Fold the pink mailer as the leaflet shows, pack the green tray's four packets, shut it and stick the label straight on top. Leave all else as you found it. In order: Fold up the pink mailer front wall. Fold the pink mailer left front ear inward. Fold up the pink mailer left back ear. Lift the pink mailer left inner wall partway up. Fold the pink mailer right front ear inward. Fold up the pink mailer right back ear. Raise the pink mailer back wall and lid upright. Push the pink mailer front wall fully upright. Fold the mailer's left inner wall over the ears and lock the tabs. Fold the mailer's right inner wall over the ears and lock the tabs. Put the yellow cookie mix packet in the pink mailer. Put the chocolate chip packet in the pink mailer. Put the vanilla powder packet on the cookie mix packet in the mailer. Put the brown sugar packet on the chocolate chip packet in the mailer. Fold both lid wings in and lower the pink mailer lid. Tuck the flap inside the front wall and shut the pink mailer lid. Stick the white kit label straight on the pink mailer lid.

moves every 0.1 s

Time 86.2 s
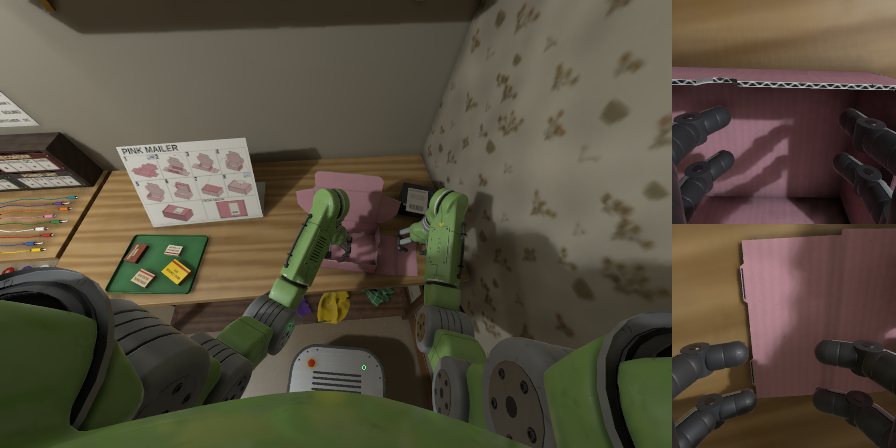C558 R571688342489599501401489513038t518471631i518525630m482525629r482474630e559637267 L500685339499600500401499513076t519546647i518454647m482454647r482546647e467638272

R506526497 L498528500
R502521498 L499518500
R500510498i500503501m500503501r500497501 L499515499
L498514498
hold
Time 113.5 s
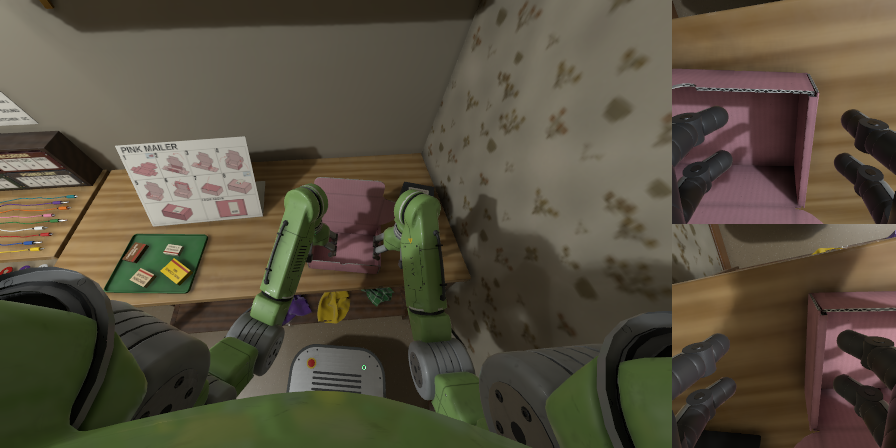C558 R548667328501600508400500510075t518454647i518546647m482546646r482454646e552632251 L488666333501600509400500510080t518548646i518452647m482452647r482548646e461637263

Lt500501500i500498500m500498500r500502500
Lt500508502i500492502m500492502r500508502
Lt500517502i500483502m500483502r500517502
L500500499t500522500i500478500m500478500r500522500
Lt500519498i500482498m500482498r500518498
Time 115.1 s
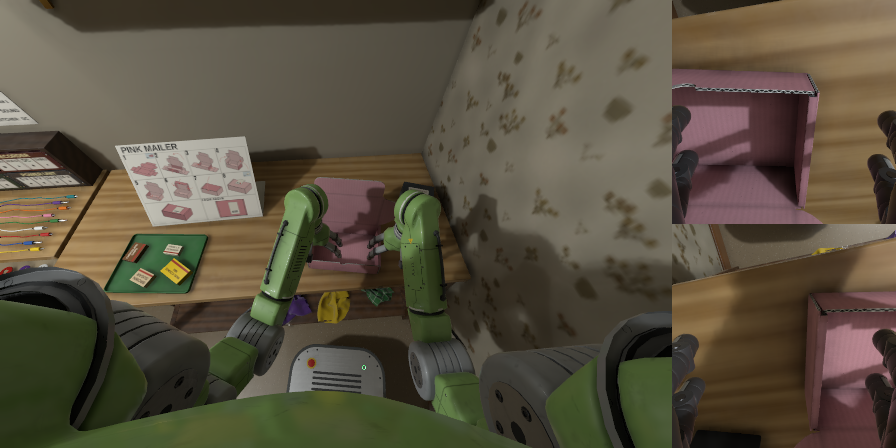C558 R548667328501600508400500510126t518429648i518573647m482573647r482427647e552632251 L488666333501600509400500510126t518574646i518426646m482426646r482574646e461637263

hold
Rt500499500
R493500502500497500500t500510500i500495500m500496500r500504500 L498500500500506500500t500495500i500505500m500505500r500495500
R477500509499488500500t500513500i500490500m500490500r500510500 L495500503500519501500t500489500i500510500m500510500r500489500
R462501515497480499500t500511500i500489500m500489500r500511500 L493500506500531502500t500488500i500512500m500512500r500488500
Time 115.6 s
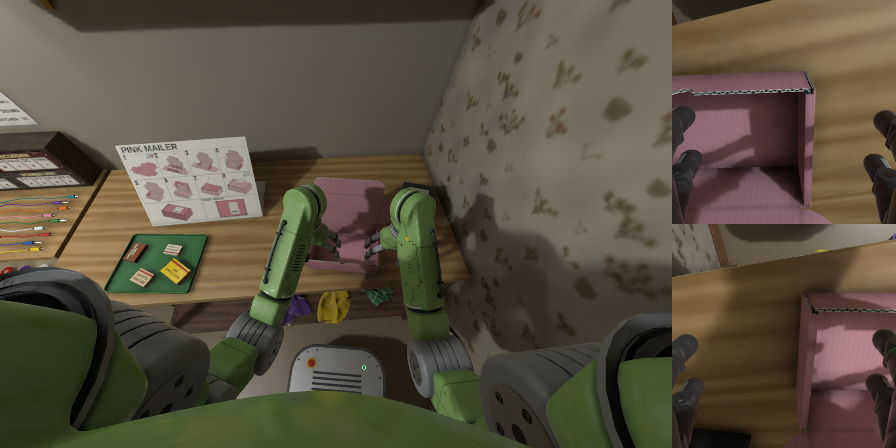C558 R543667330500600508400500502119t518434647i518569647m482569647r482431647e551632254 L487666334501600509402499522122t518569647i518431647m482431647r482569647e461637264

R456501517497477499500t500508499i500490499m500489499r500510499 L492501507499535502500t500490500i500511500m500511500r500489500
R456501517497477500500t500506499i500490499m500490499r500510499 L491501507499536502500t500493500i500511500m500511500r500488500
R457500516498477500500t500505500i500489500m500489500r500511500 L492500506499535501500t500494500i500511500m500511500r500489500
R457500516498477500500t500505500i500488500m500488500r500512500 L492499506500535501500t500495500i500504500m500504500r500495500
R457500517498477500500t500506500i500488500m500489500r500512500 L492499506500536502500t500494500i500504500m500504500r500496500
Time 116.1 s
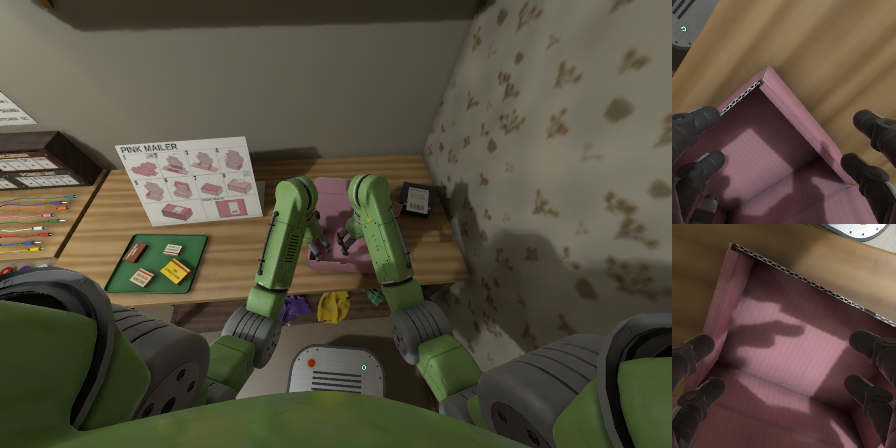C558 R521668339501600501408501461092t518444647i518552647m482552647r482448647e543627268 L483667337503600505436498577093t518556647i518447647m482447647r482552647e460633265

R463500514498481501500t500507500i500495500m500495500r500505500 L492500506500536502500t500502500i500504500m500504500r500496500
R480500507499490501500t500508500i500496500m500496500r500504500 L493500506500535502500t500493501i500520499m500520499r500480499
R495499501t500503501i500498500m500497500r500502500 L493500506500535502500t500499500i500501500m500501500r500499500
Rt500507500i500482498m500482498r500518498 L493500506500536502500t500494500i500504500m500504500r500496500
Rt501500500i500499500m500499500r500501500 L494499506499536502500t500500499i500491500m500491500r500510500
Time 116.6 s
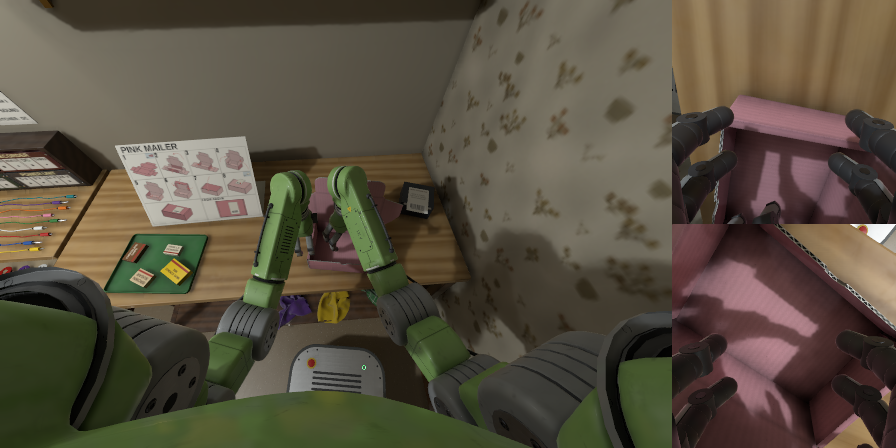C558 R511668343500600499416500446073t518453647i518542646m482542646r482458646e539625274 L479667341502600502497498600081t518551647i518455647m482455647r482545647e460629268

R501500499t500501500i500498500m500499500r500502500 L493499506499535502500r500506500
Rt500501500i500508501m500508501r500492501 L493500506500535502500
Ri500504500r500496500 L492501506500536502500
L494500505500530501500
L497499503500516501500
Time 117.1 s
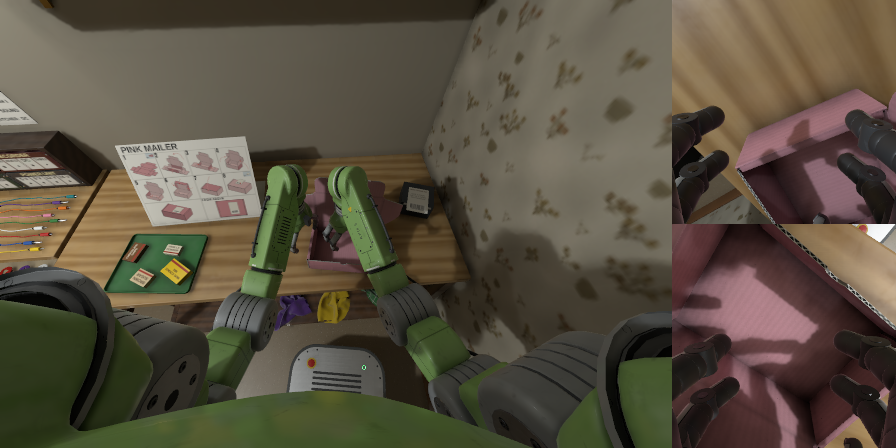C558 R511668343500600499416499446072t518456647i518543647m482544647r482457647e539625274 L475668345500600500557500582085t518551646i518450647m482450647r482550647e460624271

hold
hold
Le499488496
Le499487496
hold
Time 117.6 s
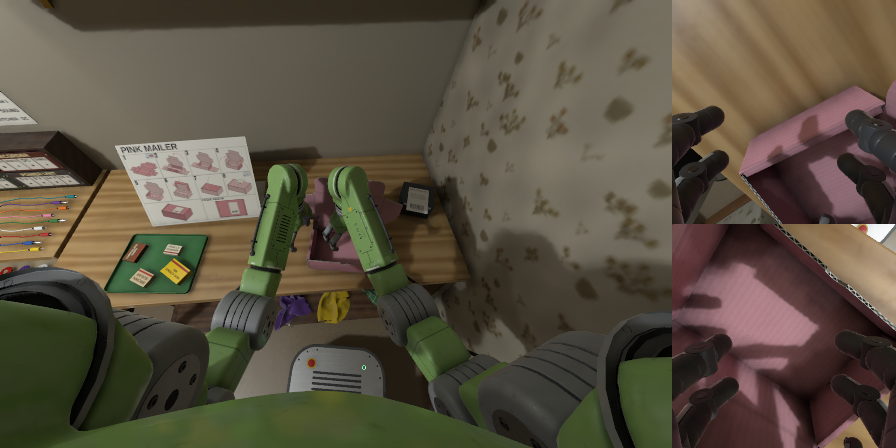C558 R511668343500600499416499446072t518456647i518544647m482544647r482456647e539625274 L475668345499600500560500580085t518551646i518450647m482450647r482550647e460622271

R501499500
L500499499
hold
hold
hold
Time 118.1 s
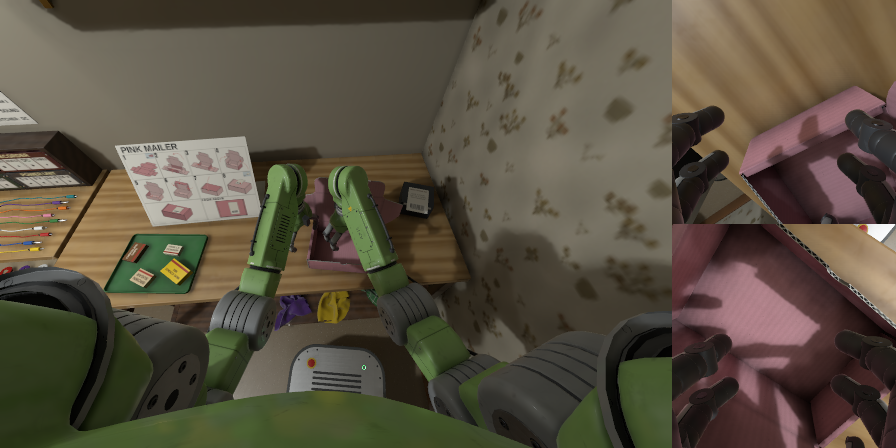C558 R511668343500600499416499446072t518456647i518544647m482544647r482456647e539625274 L475668345500600500560500580085t518551646i518450647m482450647r482550647e460621271

B500503502
B500511507
B500520513
B500529520
B500537525
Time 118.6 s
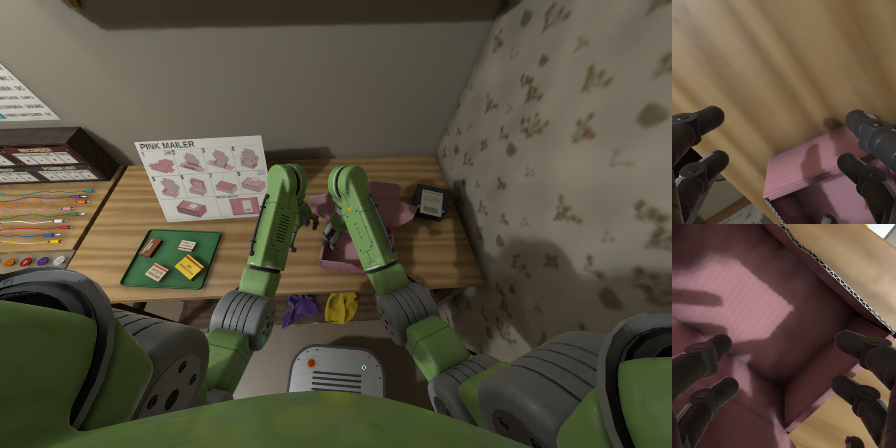C558 R510668343499600499416499446072t518456647i518544647m482544647r482456647e539625274 L474667345499600500560500580085t518551646i518450647m482450647r482550647e460621271

B499544530
B499550534
B499556538
B499559540
B498562542
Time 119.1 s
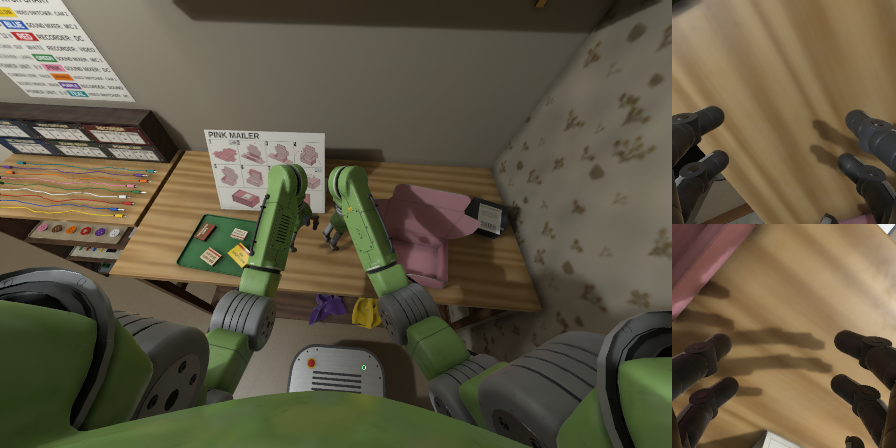C558 R511668343500600499416499446072t518456647i518544647m482544647r482456647e543625273 L475668345499600500560500580085t518551646i518450647m482450647r482550647e463621271

B498563544
B498564544
B498562543
B499560540
B499556538
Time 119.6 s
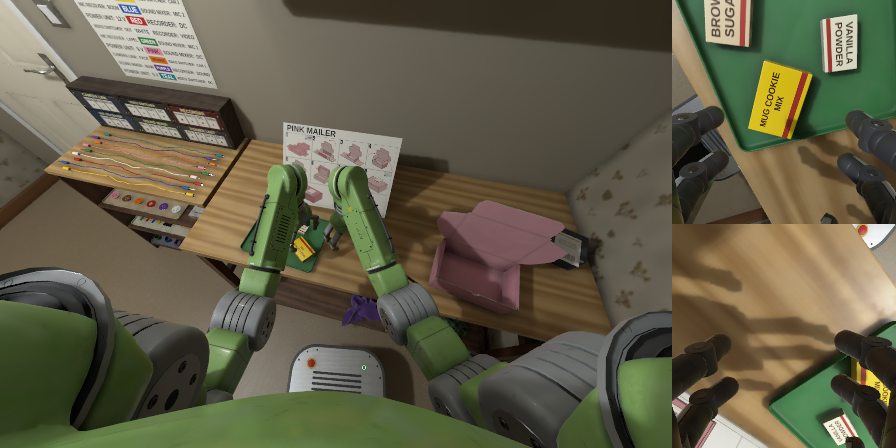C558 R511668343500600499416500446072t518456647i518544647m482544647r482456647e543625273 L475668345500600500560500580085t518551646i518450647m482450647r482550647e464621271

B499550534
B499544530
B500537525
B500529520
B500520514
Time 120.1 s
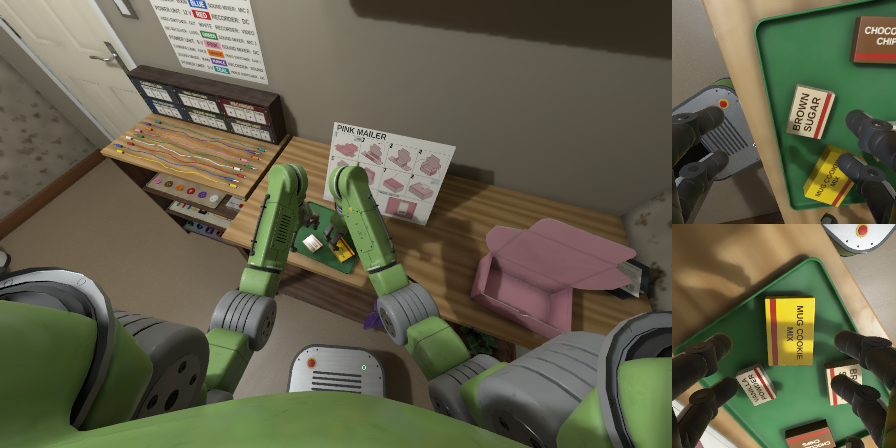C558 R512668343500600499416500446072t518456647i518544647m482544647r482456647e542625274 L476668345500600500560500580085t518551646i518450647m482450647r482550647e463621271

B500511508
hold
hold
hold
hold
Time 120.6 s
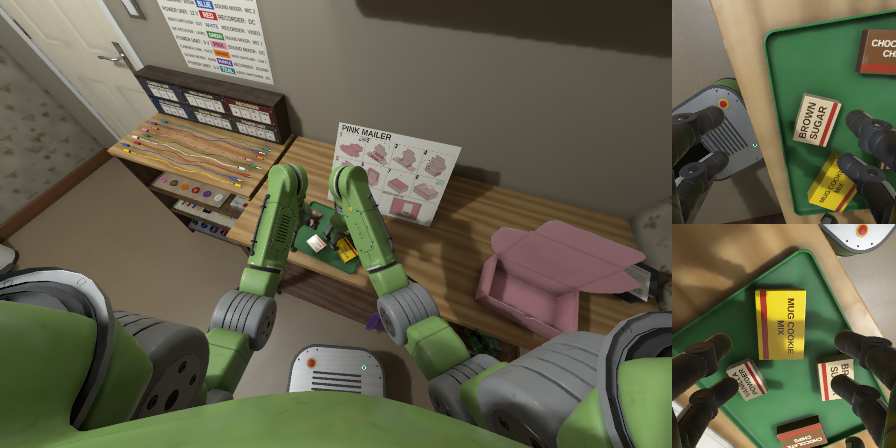C558 R511668343500600499416499446072t518456647i518544647m482544647r482456647e538625274 L475667345499600500560500580085t518551646i518450647m482450647r482550647e459621271

hold
R499511499 L503508520
R501524499501501500500 L508516541500501500500
R503530499 L511519551
R503527500 L511519551501501499500
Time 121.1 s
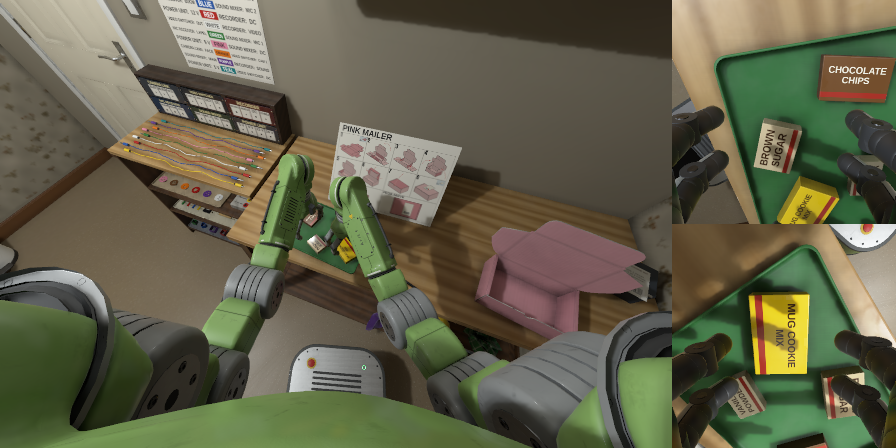C558 R512678343500600500416500446072t518456647i518544647m482544647r482456647e540629273 L478674362499600499561502579086t518551646i518449647m482449647r482550647e463621285

R502516499 L511519550
L509516545502501499500
R500499497 L506509528
hold
hold
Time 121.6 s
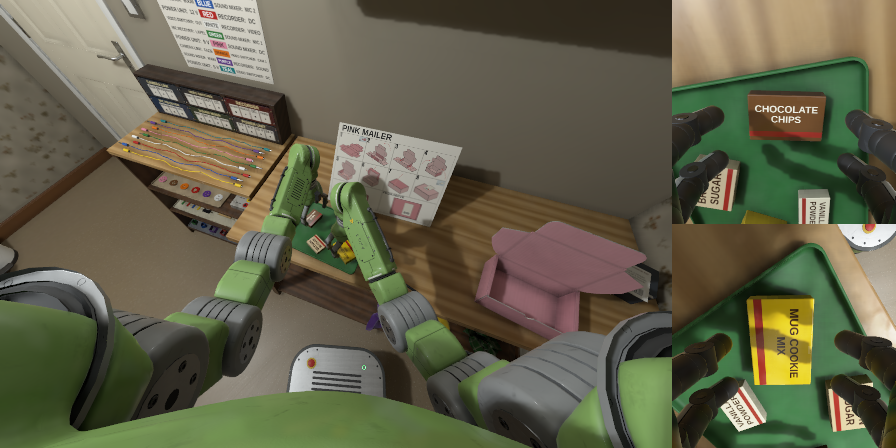C558 R512680342500600500416500446072t518456647i518544647m482544647r482456647e540631271 L481680377500600499562500579086t518551646i518449647m482449647r482550647e466616301

hold
hold
hold
R501500500 L501500501
hold
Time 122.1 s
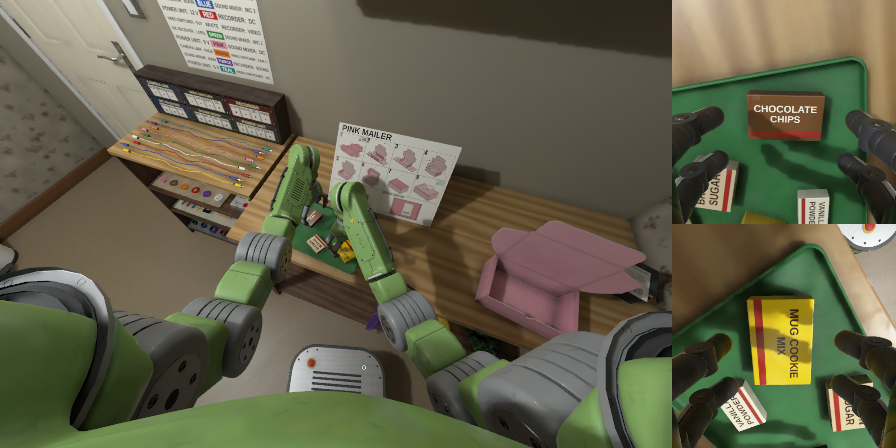C558 R512680343500600500416500446072t518456647i518544647m482544647r482456647e540630272 L482680377500600500562500579086t518551646i518449647m482449647r482550647e466616301

hold
R500499499
L501499499
hold
R501506500t500499500i500501500m500501500r500499500 L500506500
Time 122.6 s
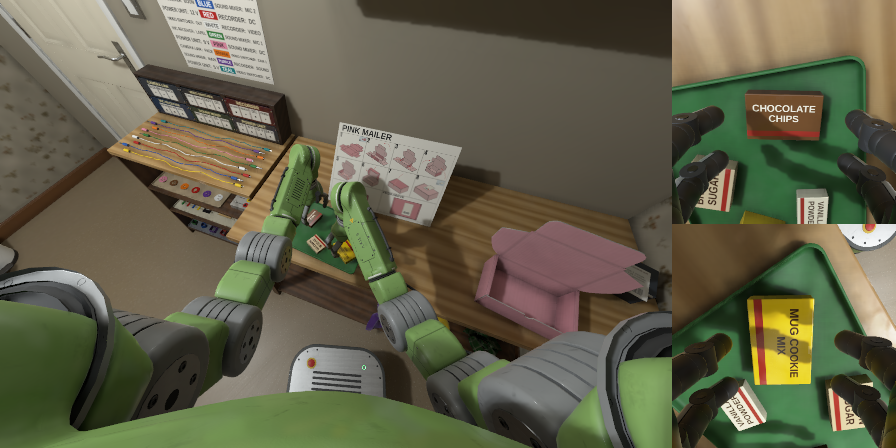C558 R512681343500600500416500446072t518456647i518544647m482544647r482456647e540630272 L482681378500600500562500579086t518551646i518449647m482449647r482550647e466616302

R501518501 L499518501
R501525501 L499525501
R501523500 L499523500
R501516499 L500516499
hold
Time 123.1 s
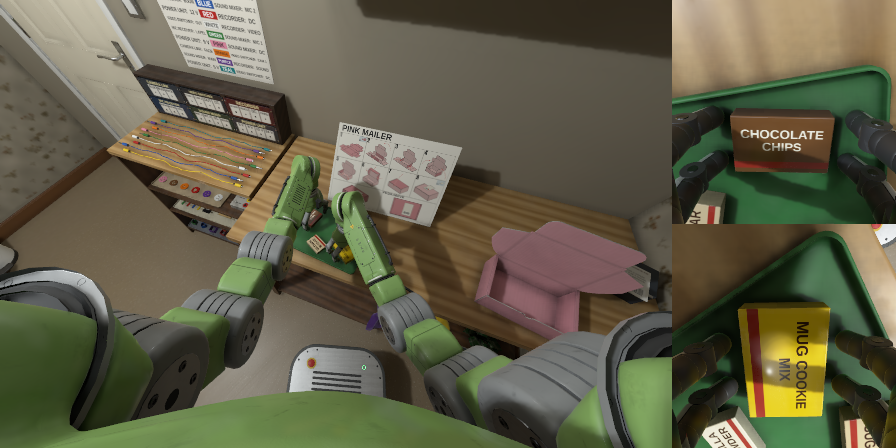C558 R512691343500600500416500446073t518455647i518544647m482545647r482455646e540633271 L482691378500600500562500579086t518551646i518449646m482449647r482550647e466618303

L500500498
R500500499
hold
Rt500506500i500494500m500495500r500506500 Lt500492500i500506500m500506500r500495500
Rt500511500i500489500m500489500r500511500 Lt500486500i500511500m500511500r500489500
Rt500512500i500488500m500488500r500512500 Lt500487500i500512500m500512500
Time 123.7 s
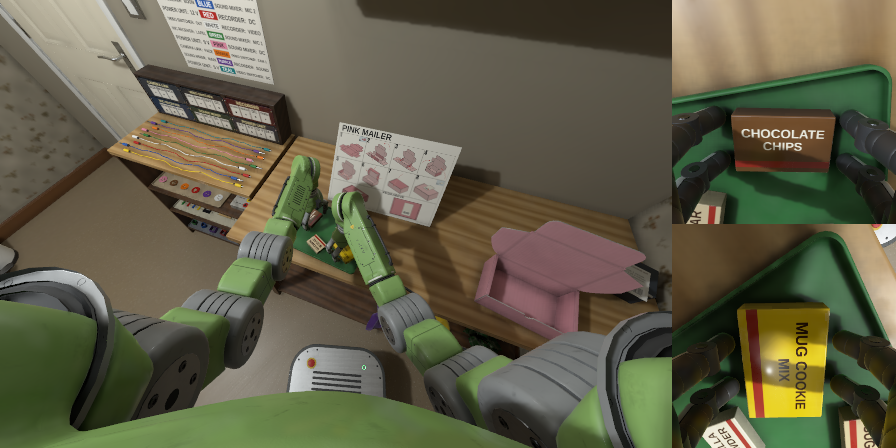C558 R512691344500600500416500446065t518460647i518541647m482542647r482459647e540633272 L481691378500600500562500579076t518544646i518453646m482453646r482548647e466618303

Rt500511500i500489500m500488500r500512500 Li500512500m500512500r500488500
Rt500505499i500493499m500493499r500507499 Lt500502500i500501500m500500501r500495500
Rt500515496i500477494m500478495r500522495 Lm500499500r500499500
Rt500527491i500460485m500462486r500537486 Lt500488498i500518498m500518498r500483497
Rt500532488i500454480m500456481r500544481 Lt500474494i500536491m500536491r500465490
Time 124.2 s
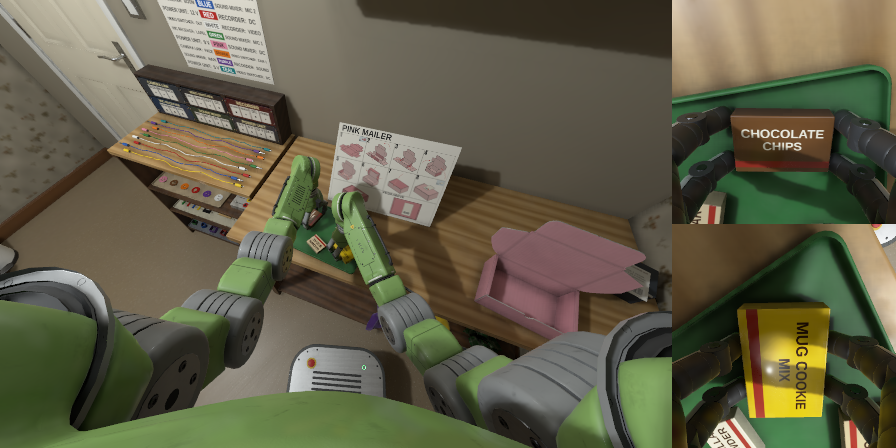C558 R512691344500600500416500446050t518468646i518534646m482533646r482467646e540633272 L481691378500600500562500579067t518540646i518457647m482457647r482540647e466618303

Rt500531488 Lt500465489i500549483m500550482r500452482
Ri500456481m500458482 Lt500468490r500454483
R500492499r500542482 L501491500
R500479499 L501476500
R500465499 L500460499500499500500m500548483
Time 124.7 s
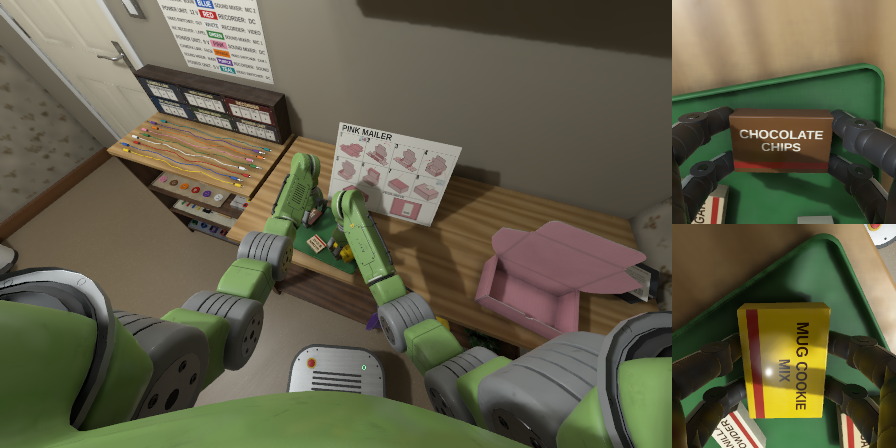C558 R512687343500600500416500446049t518468646i518533646m482533646r482468646e540632271 L481687378500600500562500579063t518538646i518458646m482459646r482538646e466617302

R501456498500501500500 L500451496
R504457498500506500500 L502454486500494500500
R509465498500515499500 L505467469500485500500
R513477498499523499500 L507482456499478500500
R516488497499528500500 L508493449499475500500
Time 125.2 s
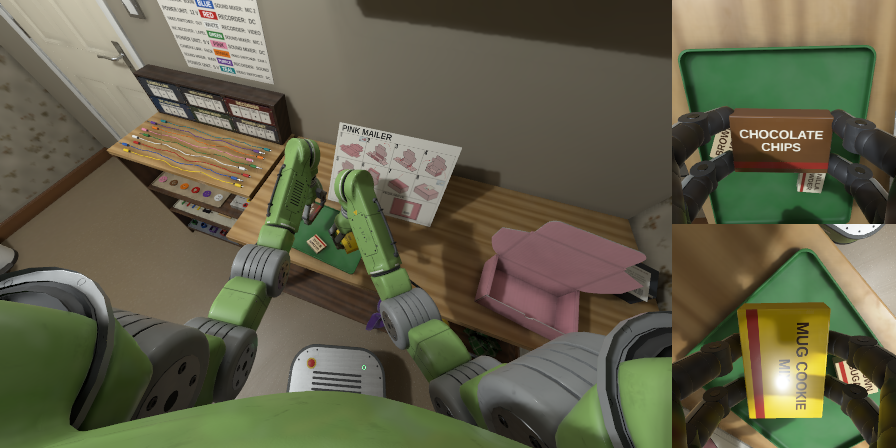C558 R516669343500600500407500464049t518468646i518533646m482533646r482468646e541627272 L483668367501600501545499589063t518537646i518458646m482459646r482538646e465618292

R517495498500530500500 L509498447499473500500
R518498498500531500500 L509500446498473500500
R514499498500525500500 L507500458498479500500
R508500498 L503500479498489501500
R502500499
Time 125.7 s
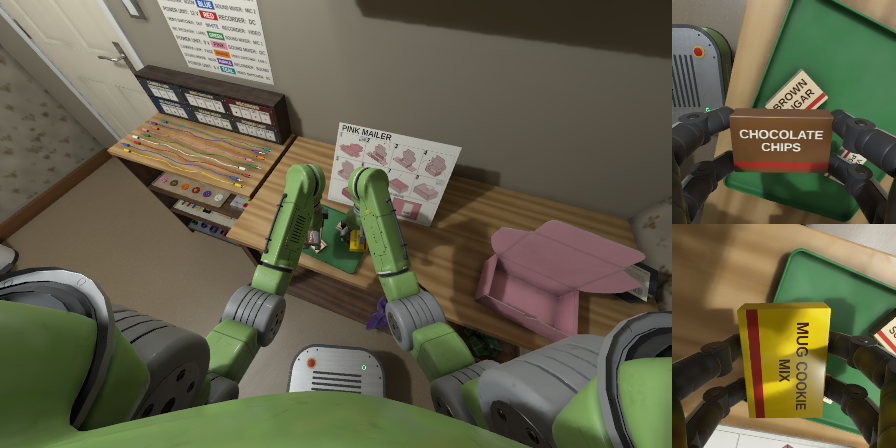C558 R523668343500600501400500508049t518468646i518533646m482533646r482468646e543629272 L486668346500600501508499600063t518537646i518458646m482459646r482538646e463624274

R500500500499500500500 L500500500499500500500
hold
hold
B499497495
B496491482
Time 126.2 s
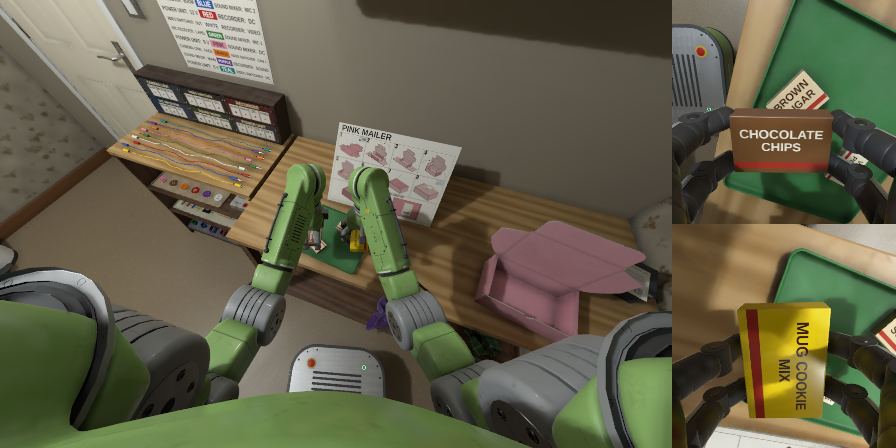C558 R523668342500600500400500508049t518468646i518533646m482533646r482468646e544629272 L486668345500600500508500600063t518537646i518458646m482459646r482538646e464624274

B492482465
B487474450
B485468440
B484467437
B486471443
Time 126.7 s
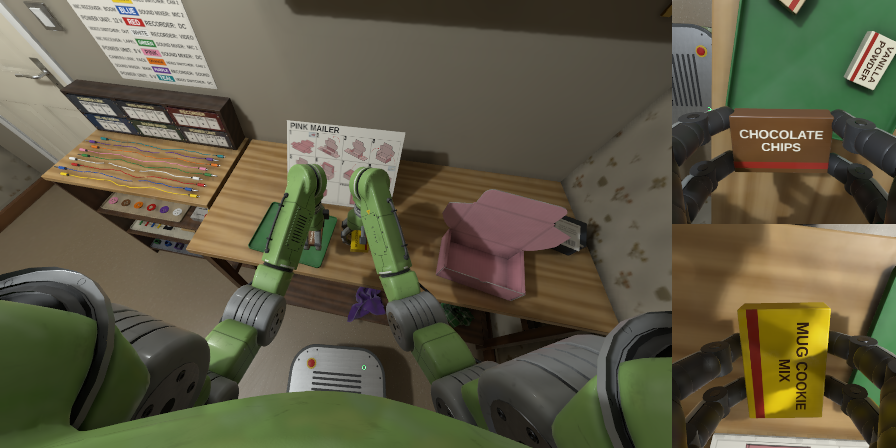C558 R523668342500600500400500508049t518468646i518533646m482533646r482468646e543629271 L486668345500600500508500600063t518537646i518458646m482459646r482538646e463624274

L497500499 B489477454
B493485471
B497493488
B500493496
B502483494
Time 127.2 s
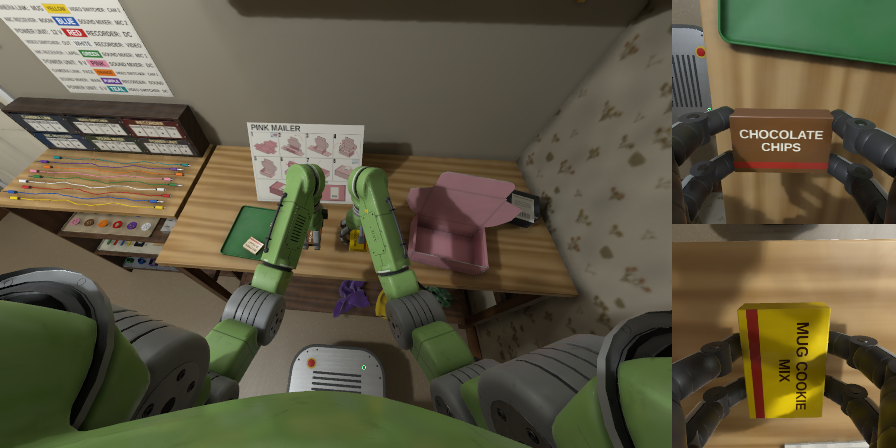C558 R523668343500600500400500508049t518468646i518533646m482533646r482468646e544629273 L486668346500600500508500600063t518537646i518458646m482459646r482538646e464624275

B502471489
B502460485
B502451481
B502444478
B502441477
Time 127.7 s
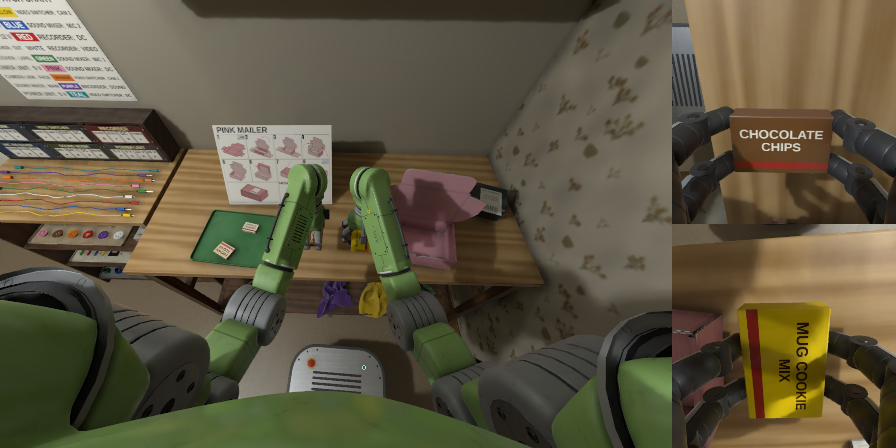C558 R523668342500600500400500508049t518468646i518533646m482533646r482468646e543629272 L487668345500600500508500600063t518537646i518458646m482459646r482538646e463624274

B502440476
B502440476
B502443477
B502447479
B501454482
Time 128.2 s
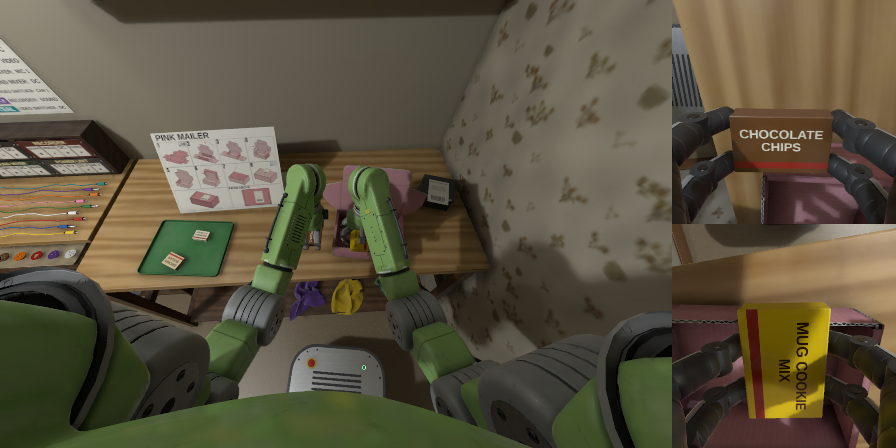C558 R522668342500600500400500508049t518468646i518533646m482533646r482468646e543629272 L486668345500600500508500600063t518537646i518458646m482459646r482538646e463624274

B501463485
B501473489
B501484494
hold
hold
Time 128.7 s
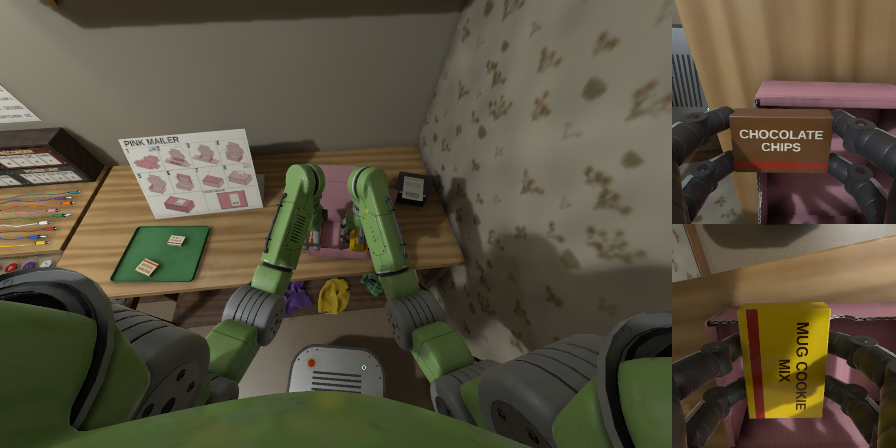C558 R522668342499600500400500508049t518468646i518533646m482533646r482468646e541629272 L485668345500600500508500600063t518537646i518458646m482459646r482538646e461624274

hold
hold
hold
hold
R504501518
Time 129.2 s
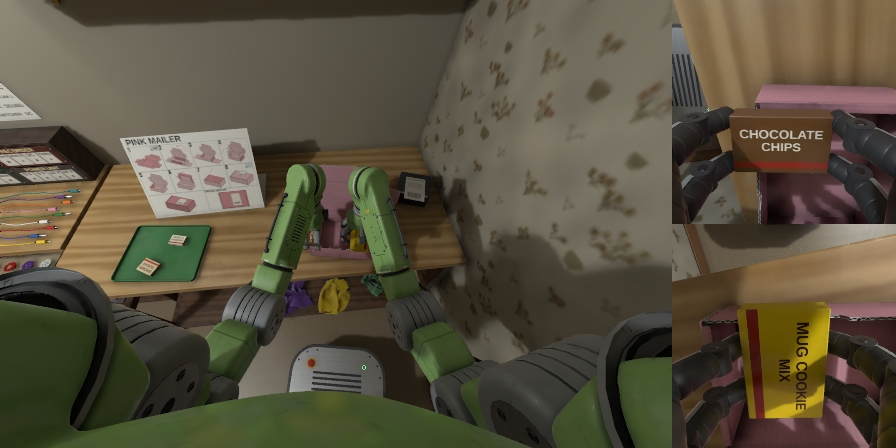C558 R523668342500600500400500508049t518468646i518533646m482533646r482468646e543629272 L486668345500600500508500600063t518537646i518458646m482459646r482538646e463624274

R504505535
R503512535
R502521523
R502528511
R502532502
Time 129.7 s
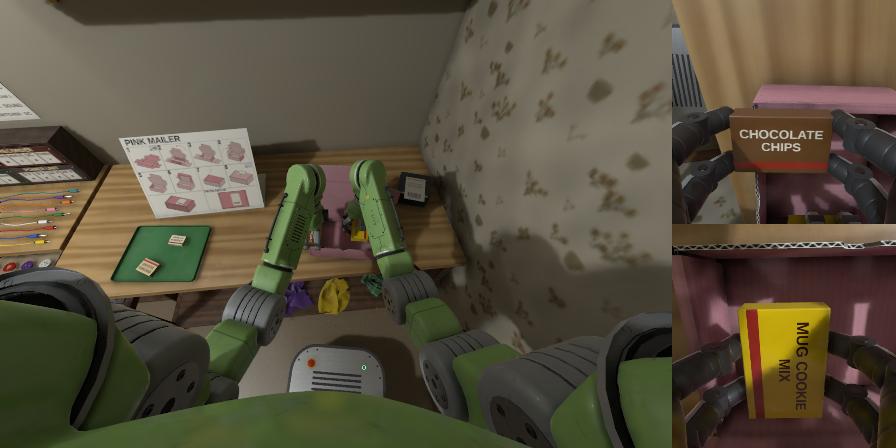C558 R525677356500600499400500508049t518468646i518533646m482533646r482468646e543628282 L486668345500600500508500600063t518537646i518458646m482459646r482538646e464624273

R501532498
R500530498
R499524499
R500516499
R500508499
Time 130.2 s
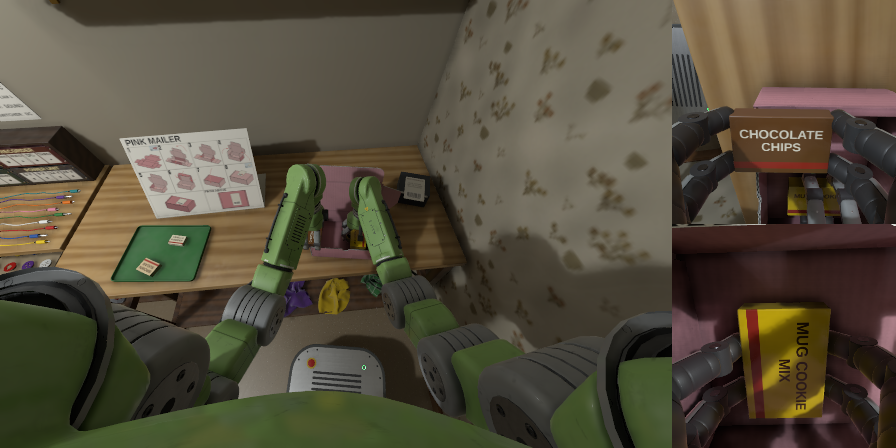C558 R525691356500600499400500508049t518468646i518533646m482533646r482468646e543632281 L486668345500600500508500600063t518537646i518458646m482459646r482538646e463624274

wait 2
Rt500523493i500465488m500467489r500533489
Rt500508499i500487498m500488498r500512498
Rt500499500i500500501m500500501r500499500
Rt500499500i500501500m500501500r500499500
Rt500499500i500502500m500502500r500499500
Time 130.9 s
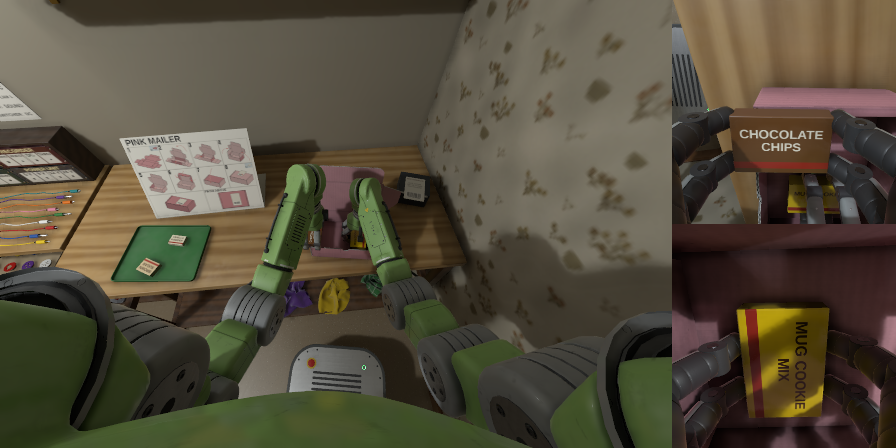C558 R524691356500600500400500508053t518466646i518535647m482535646r482465646e543632281 L486668345500600500508500600063t518537646i518458646m482459646r482538646e463624274

Rt500499500i500502500m500502500r500499500
Rt500495500i500506500m500506500r500495500
Rt500491500i500509500m500509500r500492500
Rt500490499i500510500m500510500r500491500
Rt500492499i500508500m500508500r500492500
R501498499t500495499i500505500m500506500
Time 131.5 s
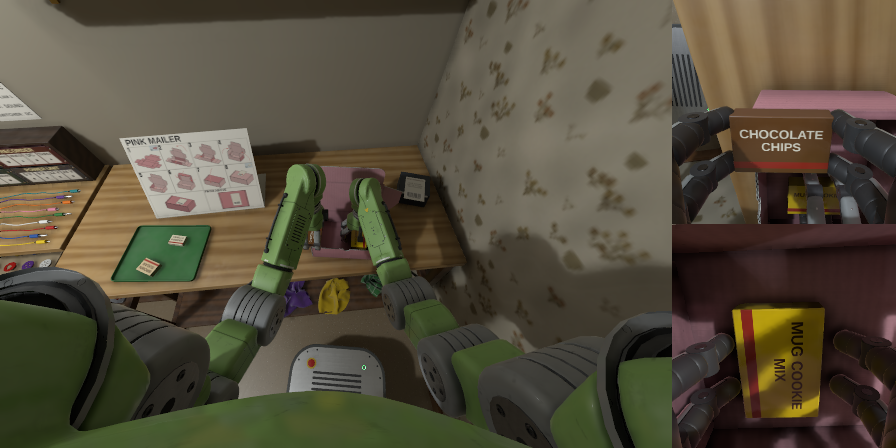C558 R524691356500600500400500508072t518456646i518544646m482544646r482457646e543632281 L486668345500600500508500600063t518537646i518458646m482459646r482538646e463624274

R501488499t500497500i500503500
R501475499t500503500i500497500m500496500r500504500
R501463499t500513500i500482499m500481499r500518499
R501456499t500525497i500466494m500466494r500533494
R505455498500500500500t500500501i500500501m500501500r500499500
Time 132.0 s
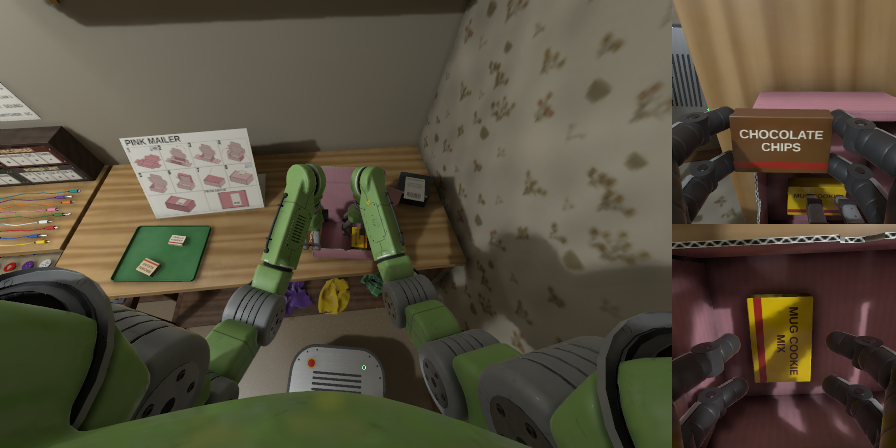C558 R525678356500600500400500508049t518466646i518531645m482531645r482470645e543629282 L486668345500600500508500600063t518537646i518458646m482459646r482538646e463624274

R511458497i500511501 L503499501
R525473494r500481503 L517501513
R539488492 L531503525
R546496491t500498500 L537507529
R544497491 L534512525
